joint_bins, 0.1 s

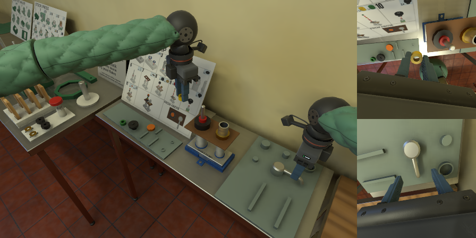R joints -51 112 35 93 103 -71 -44, 742 -647 79, 0 0 -100, 86 -50 0, 65. L joints 97 -5 -88 58 95 -94 12, 870 -275 221, 0 0 -100, -78 -62 0, 25. Torso joints 583. Base. Camera 310 -368 637, 72 14 -68, 16 -99 -3

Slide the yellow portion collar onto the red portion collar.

128 128 128 128 128 128 128 150 129 121 130 122 127 126 115 50 128 128 128 128
